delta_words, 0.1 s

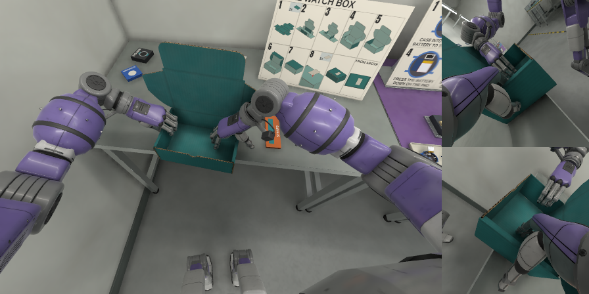R 39 510 298, 16 99 -1, -98 16 13, 96, tips 15 -13 123, 21 105 125, 4 105 126, -12 107 122. L -181 501 347, 25 96 13, -95 22 24, 4, tips 16 -44 121, 20 -63 124, 4 -63 125, -12 -64 121. Base. Head -6 60. Camera 1388, 0 87 50, 100 0 0

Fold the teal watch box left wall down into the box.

R right 2 down 8 near 2 tipnear 1 tipright 2t500500500i500501500m499508500r500500500 L right 3 tipaway 1 ccw 1 tipleft 1 close 3t503476488i500507498m500509496r500505498 B500500500
